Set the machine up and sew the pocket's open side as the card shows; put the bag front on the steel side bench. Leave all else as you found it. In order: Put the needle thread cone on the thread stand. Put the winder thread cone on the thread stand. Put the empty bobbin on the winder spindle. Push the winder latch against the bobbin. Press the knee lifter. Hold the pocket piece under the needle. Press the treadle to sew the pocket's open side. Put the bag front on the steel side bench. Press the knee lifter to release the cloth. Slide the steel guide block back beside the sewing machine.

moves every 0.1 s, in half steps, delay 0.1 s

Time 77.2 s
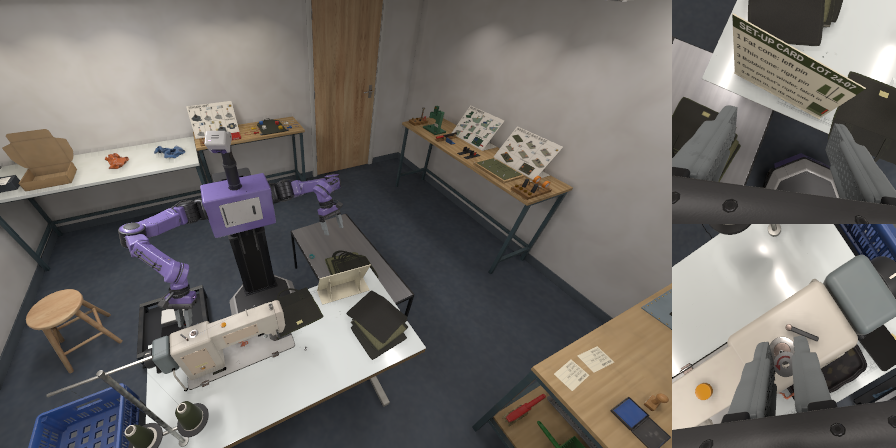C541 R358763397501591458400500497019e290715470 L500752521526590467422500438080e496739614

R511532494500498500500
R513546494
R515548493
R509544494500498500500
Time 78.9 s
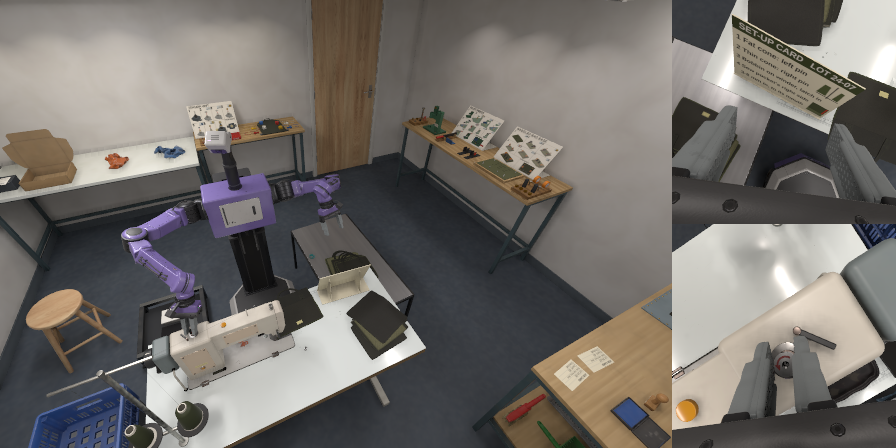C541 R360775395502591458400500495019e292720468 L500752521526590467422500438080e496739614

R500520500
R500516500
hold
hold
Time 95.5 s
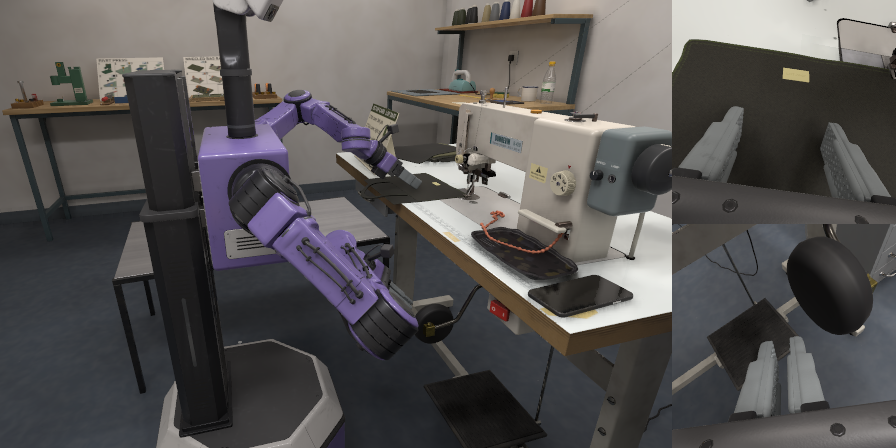C522 R545643461575564483477500403013e522602389 L559588543577560519524500403070e472540603

hold
L500508500
R502502499
R502506499e502504499 Le502504499
R502510499e502508499
R500512500e503514501
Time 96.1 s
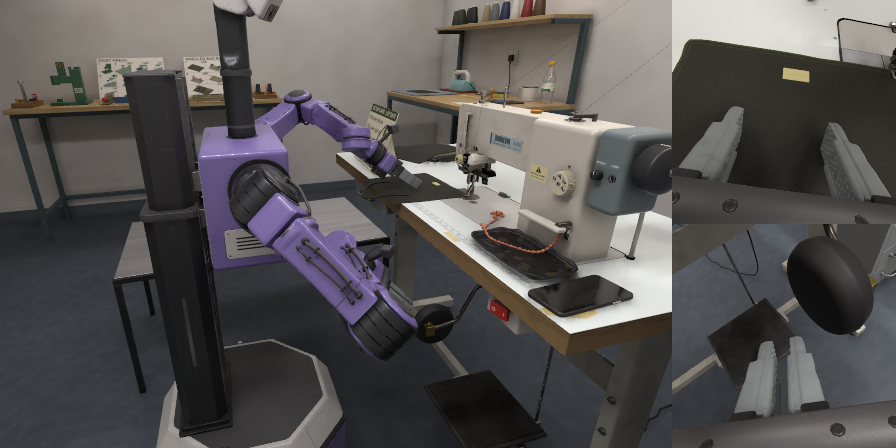C522 R546644461575564483477500403013e522603389 L559588543577560519524500403070e472540602

R500516500e500516500
R500518500e500520500 Le497514499
R500522500e500522500 Le497516499
R500526500e500526500 Le496518499
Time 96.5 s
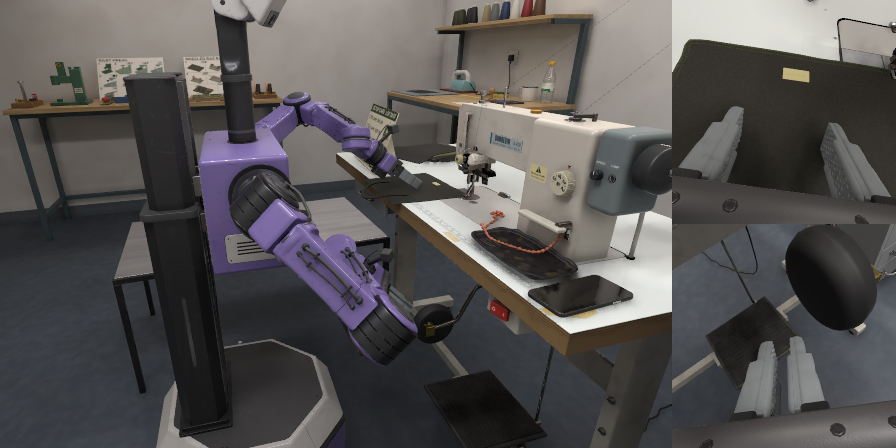C522 R545647461575564483477500403013e522606389 L559588543577560519524500403070e471542602

R501530502e500530500 Le496520499
R503534501e500532500 Le496522499
R501536502e500536500 Le495526497
R500538500e502538499 Le495528497
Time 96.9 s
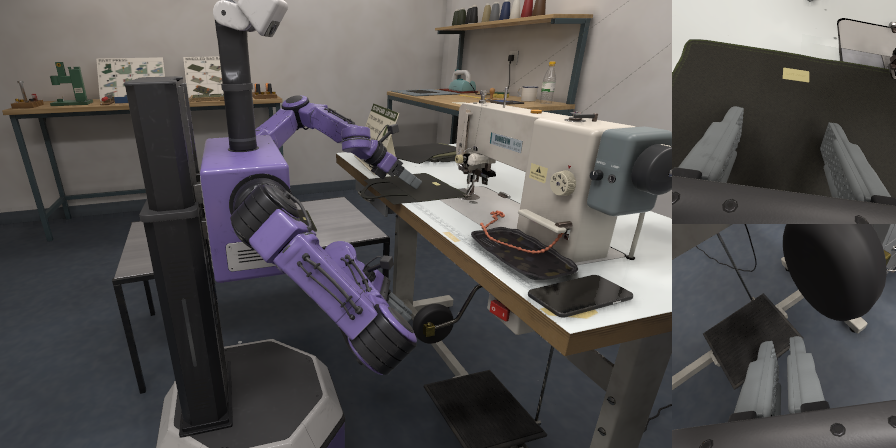C522 R546651461575564483477500403013e521609389 L559588543577560519524500403070e471544602

R500540500e502542499 Le493530498
R500544500e502544499 Le492530496
R502546499e500546500 Le494532496
R500550500e500550500 L500506500e494534496
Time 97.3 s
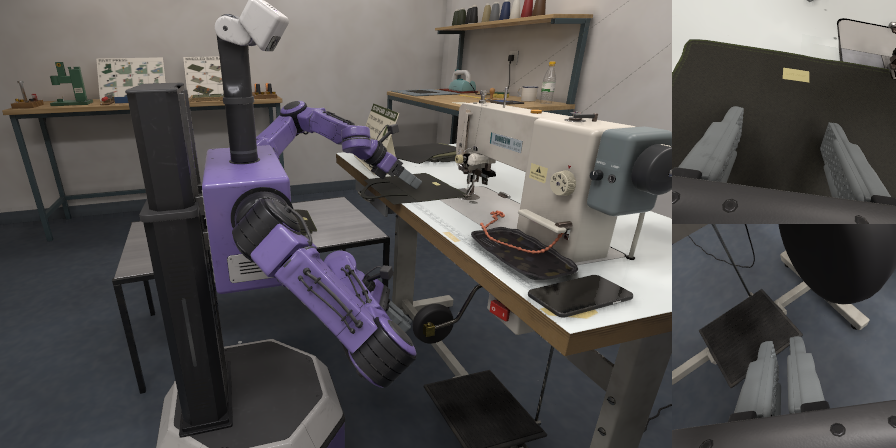C522 R545659461575564483477500403013e522618389 L559588543577560519524500403070e469550602

R502552499e500552500 Le494536496
R500554500e500554500 Le494538496
R500554500e500554500 Le494538494
R500556500e500556500 Le494538494
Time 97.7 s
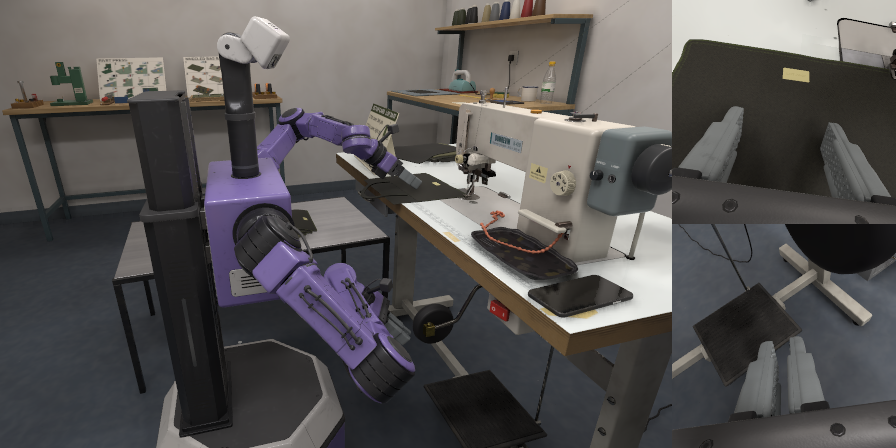C522 R545668461575564483477500403013e522627389 L559588543577561519524500403070e468556601

R500558500e500558500 Le496538493
R500560500e500558500 Le496538493
R500560500e498558501 Le496538493
R501562502e498558501 Le497538490
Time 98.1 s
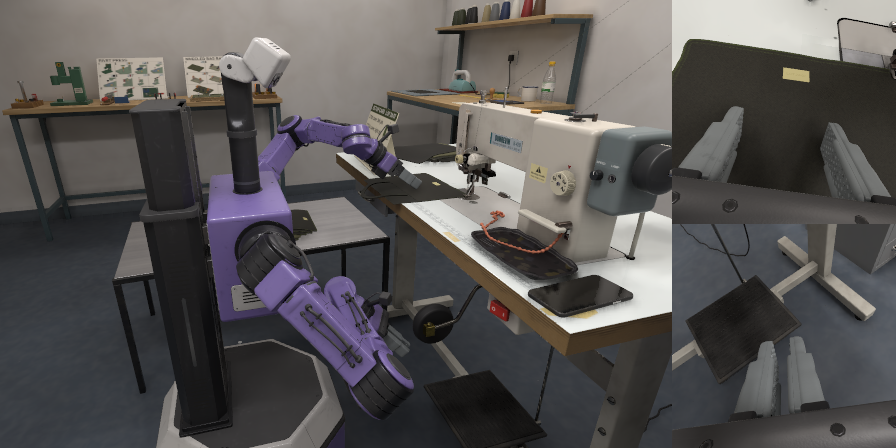C522 R545676461575564483477500403013e522634389 L559588543577561519524500403070e467561600

R501562502e498558501 Le497538490
R500564500e498558501 Le497538490
R500562500e497558499 Le497538490
R500560500e497558499 Le499536490
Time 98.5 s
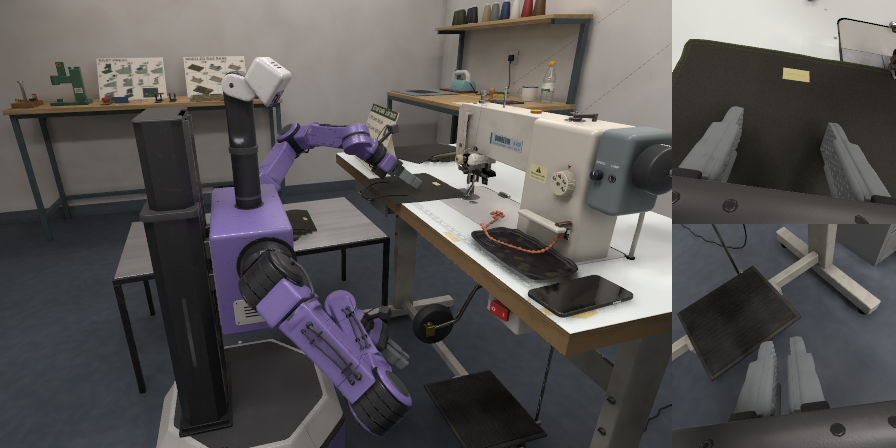C522 R545686462575564483477500403013e521643389 L559588543577561519524500403070e466567599

R502556499e498556501 Le498536488
R500554500e500554500 Le498536488
R500554500e500554500 Le498536488
R500552500e500554500 Le498536488
